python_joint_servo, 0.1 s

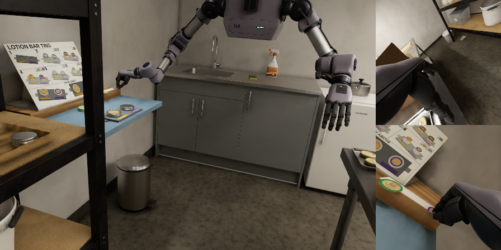R joints -34 46 91 -28 -73 120, 245 -689 65, 6 -49 -87, 10 -86 49, 0, tips 14 41 124, 21 50 126, 5 51 125, -12 41 58, -27 38 54. L joints -3 39 113 31 -69 15, 473 425 138, 0 0 -100, -100 0 0, 96, tips 15 12 123, 26 -105 124, 5 -106 125, -16 -106 122, -40 -102 103. Torso joints 693. Base. Camera 1556 363 424, -86 -39 -33, -43 90 7
right.servo_j([-0.601, 0.800, 1.592, -0.482, -1.274, 2.090])
right.gripper.move(0.000)
right.move_thumb(0.014, 0.041, 0.124)
right.move_index(0.021, 0.050, 0.126)
right.move_middle(0.005, 0.051, 0.125)
right.move_ring(-0.012, 0.041, 0.058)
right.move_little(-0.027, 0.038, 0.054)
left.servo_j([-0.054, 0.675, 1.975, 0.537, -1.205, 0.266])
left.gripper.move(0.096)
left.move_thumb(0.015, 0.012, 0.123)
left.move_index(0.026, -0.105, 0.124)
left.move_middle(0.005, -0.106, 0.125)
left.move_ring(-0.016, -0.106, 0.122)
left.move_little(-0.040, -0.102, 0.103)
torso.move(0.693)
base.move(0.000, 0.000, 0.000)

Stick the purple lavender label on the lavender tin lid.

right.servo_j([-0.641, 0.853, 1.639, -0.437, -1.307, 2.110])
right.move_thumb(0.019, 0.070, 0.109)
right.move_index(0.020, 0.033, 0.118)
right.move_middle(0.005, 0.037, 0.117)
right.move_ring(-0.011, 0.041, 0.057)
right.move_little(-0.027, 0.039, 0.053)
left.servo_j([-0.055, 0.671, 1.975, 0.535, -1.206, 0.265])
